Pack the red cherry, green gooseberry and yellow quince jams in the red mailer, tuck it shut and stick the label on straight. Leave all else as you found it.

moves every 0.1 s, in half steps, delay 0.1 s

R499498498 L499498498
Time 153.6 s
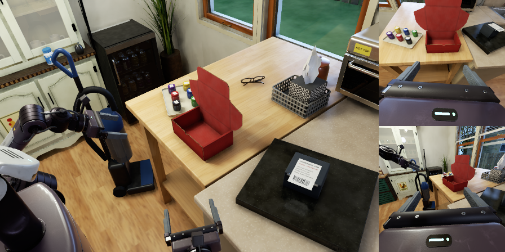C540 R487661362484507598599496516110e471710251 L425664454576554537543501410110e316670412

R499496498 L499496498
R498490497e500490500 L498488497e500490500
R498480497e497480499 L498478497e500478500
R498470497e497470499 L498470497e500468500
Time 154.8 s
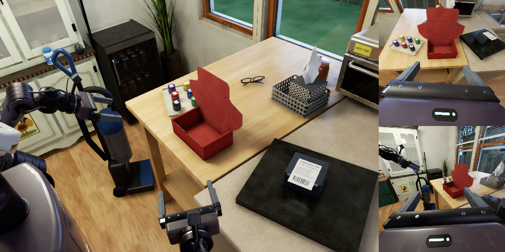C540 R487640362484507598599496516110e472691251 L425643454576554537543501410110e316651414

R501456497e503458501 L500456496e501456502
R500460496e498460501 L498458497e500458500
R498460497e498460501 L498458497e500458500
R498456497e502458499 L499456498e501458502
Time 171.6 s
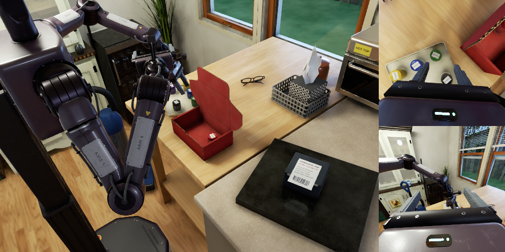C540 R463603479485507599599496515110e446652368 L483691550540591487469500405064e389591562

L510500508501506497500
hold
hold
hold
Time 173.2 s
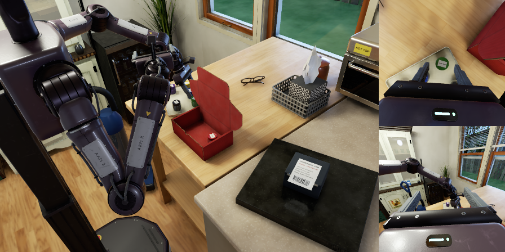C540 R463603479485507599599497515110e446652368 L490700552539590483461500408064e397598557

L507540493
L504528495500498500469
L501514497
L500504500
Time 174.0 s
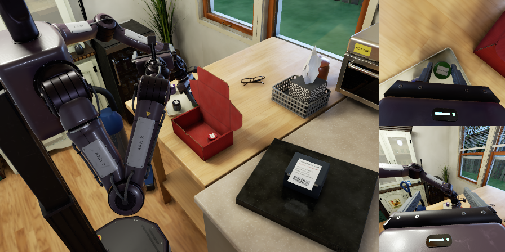C540 R463603479485507599599497515110e446652368 L493711551539590484462500408044e402606552

hold
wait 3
L494496499
hold
hold
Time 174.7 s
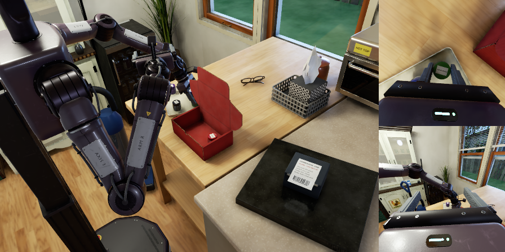C540 R464603479485507599599497515110e446652368 L493711551539590484462500408043e402605552

hold
L497454499
L493412497
L477404491500494500500
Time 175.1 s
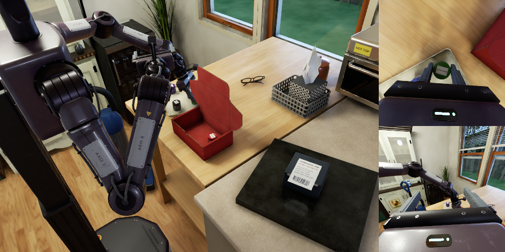C540 R464603479485507599599497515110e446652368 L493704551540590484462500407043e401603553

Re503500501 L460418478500484500500e457444533
L442442469500476500500
L430468458500470500500
L434482443498468501500
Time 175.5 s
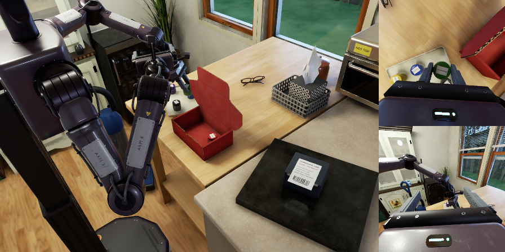C540 R463603479485507599599496515110e445652368 L483689546542590490476501403043e390590561

L452486429498468501500
L479490416500470500500
L501496406501476502500
L519498404501480502500
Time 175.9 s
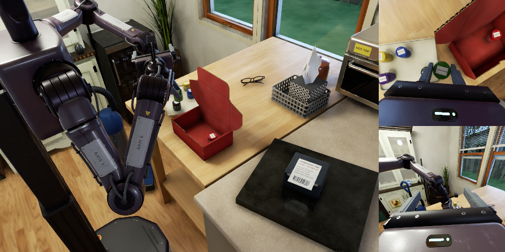C540 R463603479485507599599496515110e446652368 L475686529543590500499500400043e385590564

L530500407500482500500e579508456
L537500409500486500500
L540500412500488500500
L539500413500488500500
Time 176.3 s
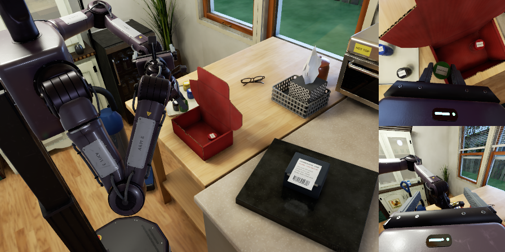C540 R464603479485507599599497515110e446652368 L483687509542591505511500401043e401592554

L540500415499488498500
L542502413499488498500
L539500420500490500500
L521498451500494500500
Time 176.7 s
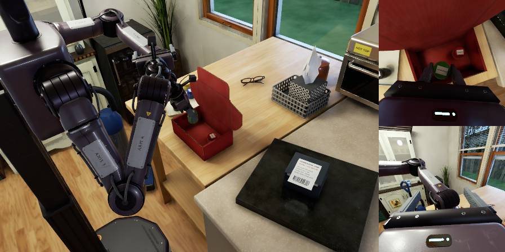C540 R464603479485507599599497515110e446652368 L492688489541591508521500402043e416597538

L505496485
L495498503
hold
hold
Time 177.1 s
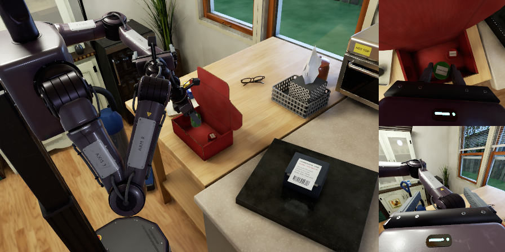C540 R464603479485507599599496515110e446652368 L494687485541591509522500403043e420598532

hold
hold
L499500498
hold
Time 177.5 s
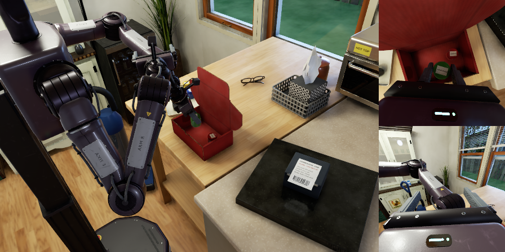C540 R464603478485507599599497515110e446652368 L494688485541591509522500402043e420598532

hold
hold
hold
L499540503502498499500
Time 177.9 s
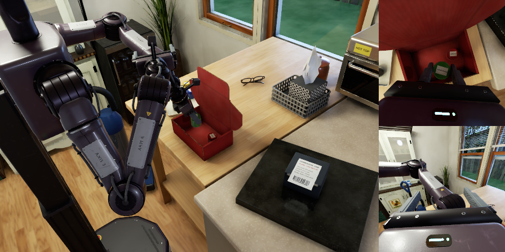C540 R464603479485507599599497515110e446652368 L494688485541591509522500402043e420598532

L502582503
L501590502
L499576503
L497554502
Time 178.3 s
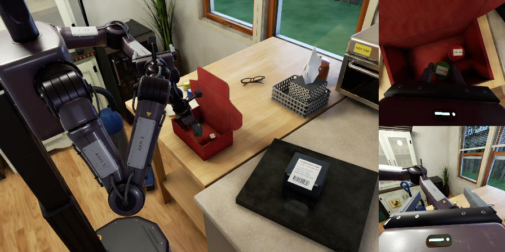C540 R464603479485507599599497515110e446652368 L495704486541591510523501403043e421606529

L497530502499500498513
L496512500
hold
L497500499
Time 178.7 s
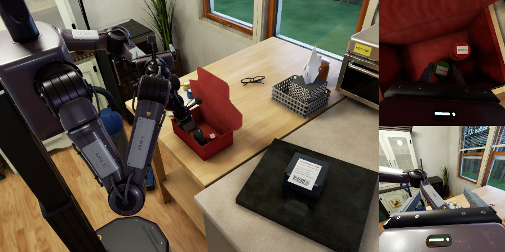C540 R463603479485507599599496515110e446652368 L495711486542590510523500403043e420611527

hold
hold
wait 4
L497496502
hold
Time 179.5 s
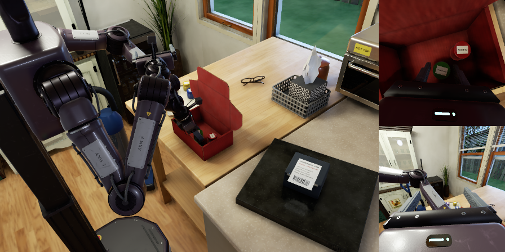C540 R464603479485507599599497515110e446652368 L495711486542590510523500403056e420611527

L496498500
hold
hold
L492454498e504470509
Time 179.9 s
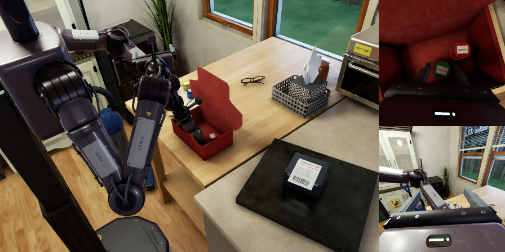C540 R464603479485507599599497515110e446652368 L495711486542590510523500403056e420611527

L486412497500500500508
L477404512502498499500
L469418532500496500500
L462446563500494500500
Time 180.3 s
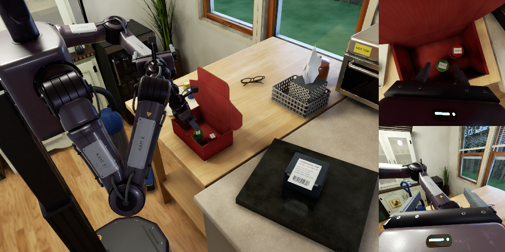C540 R464603478485507599599496515110e446652368 L492694487542590511524500403062e419602532

L456474586500492500500
L452488595500492500500
L454490594500492500500
L456492593500492500500
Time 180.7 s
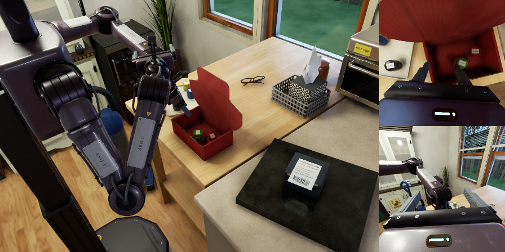C540 R464603479485507599599497515110e446652368 L483688506542590513529500404064e409597547

L458492594500492500500e438482547
L462494596500490500500e439482542
L468496597500490500500
L474498600502490499500
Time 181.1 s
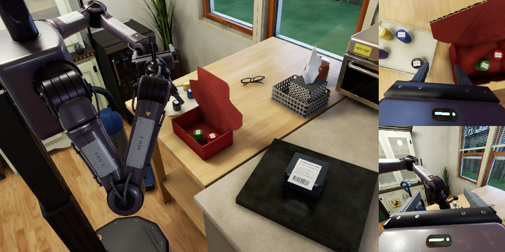C540 R463603479485507599599497515110e445652368 L474687527541590515536500407064e395593558

L480500601502488499500
L487502601500488500500
L494504601500488500500
L503508600500486500500
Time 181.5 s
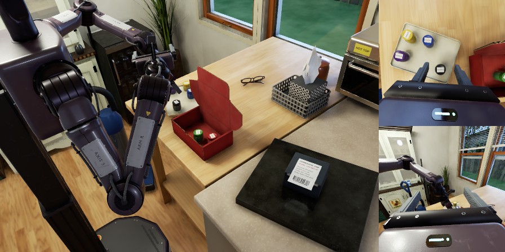C540 R463603479485507599599497515110e445652368 L471688550539590519544500410064e383592565

L509510599502484499500
L517510599502486499500e513506494
L518510598502486499500e521508491
L520510597501486497500e524514489
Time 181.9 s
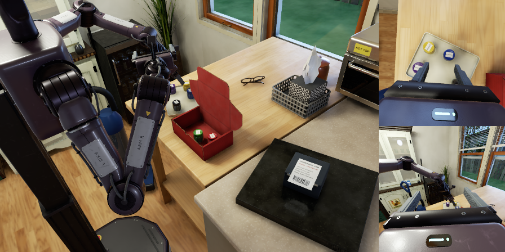C540 R463603479485507599599496515110e446652368 L474690573537590524553500415064e381593565

Re502500503 L516510590499486498500e529514486
L507506555
L501500516502496499500
hold
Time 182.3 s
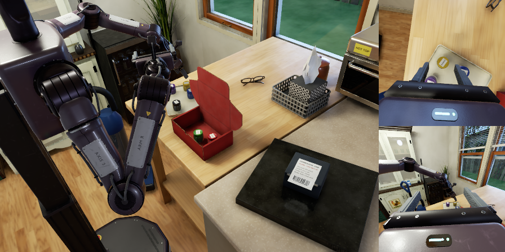C540 R464603479485507599599497515110e445652368 L477693588536590526560500420064e385595563

hold
hold
hold
L499500498
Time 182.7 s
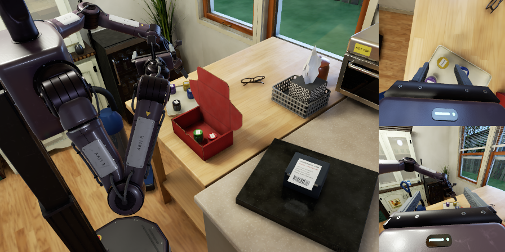C540 R463603479485507599599496515110e445652368 L477692588536589527561500420064e385595563

L501500497
hold
hold
hold
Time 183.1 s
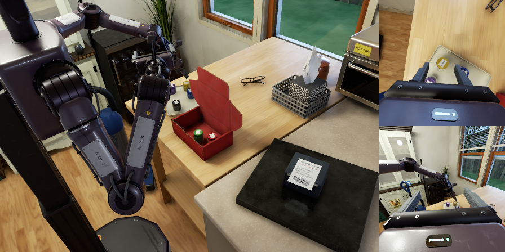C540 R463603479485507599599497515110e446652368 L478693588536589527561500420064e386596563

L503524501500502500500
L509552503
L509562503
L510554505500500500500
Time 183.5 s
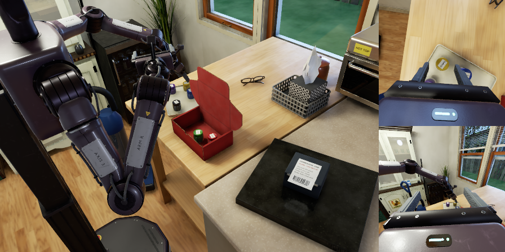C540 R463603479485507599599496515110e446652368 L479700588536589527560500420064e389599562

L508544505
L507534503500502500469
L503520501
L497508499
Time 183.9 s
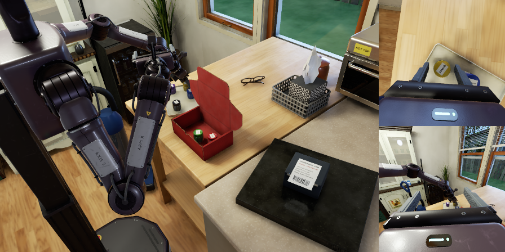C540 R463603479485507599599496515110e446652368 L482710589536590526559500419064e394606557

hold
hold
hold
hold
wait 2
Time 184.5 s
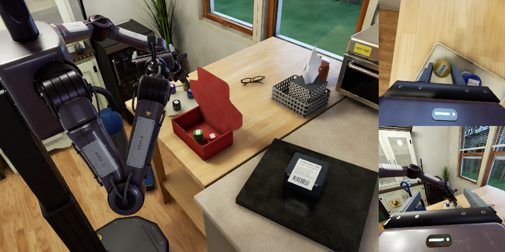C540 R463603479485507599599497515110e445652368 L481710590536590526559500419043e394607557

hold
L497496499
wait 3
L498450497
L496406493
L488400470500502500500
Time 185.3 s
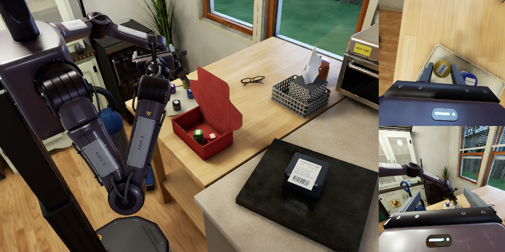C540 R464603479485507599599497515110e445652368 L482703590536589526559500419043e393605558

L480422439500508500500
L476450415500512500500
L472474399501514502500e480478510
L471486393501514502500e488484508
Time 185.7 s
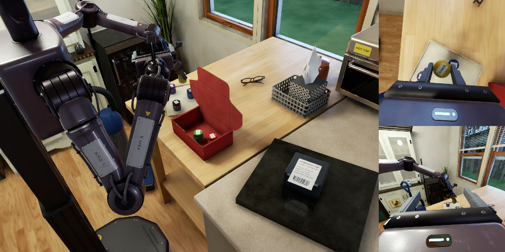C540 R463603479485507599599496515110e445652368 L477689575538589524554500416043e384594564

L474488393498514501500e494492502
L480490392498516501500e504496500
L486490390500516500500e518496495
L494494387500514500500e533502488
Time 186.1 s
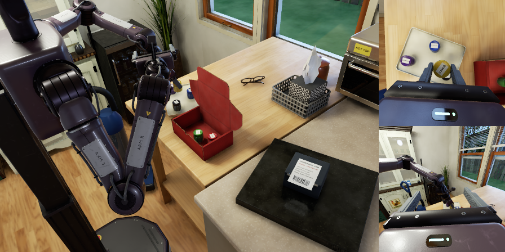C540 R463603479485507599599496515110e445652368 L473687551540590520543500410043e382591565

L505496390500514500500e547502481
L520496392500514500500
L532498396500514500500
L543500398498514501500
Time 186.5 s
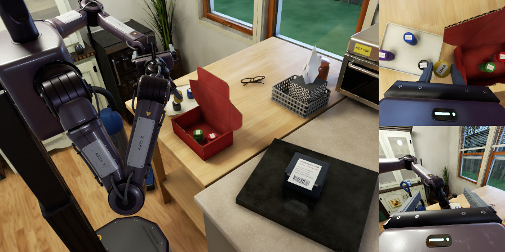C540 R463603479485507599599496515110e446652368 L475686527542590515534501406043e392592561

L548502402500512500500
L549502404499512498500
L547502410499512498500
L526500445
